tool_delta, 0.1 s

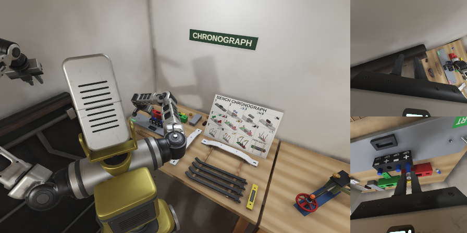R -186 780 1046, 31 86 40, -83 5 55, 13. L -621 347 714, -24 82 52, 90 0 43, 26. Base. Camera 886, -1 61 79, 100 1 0

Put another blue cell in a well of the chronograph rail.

R502500505500500500496 B500500500
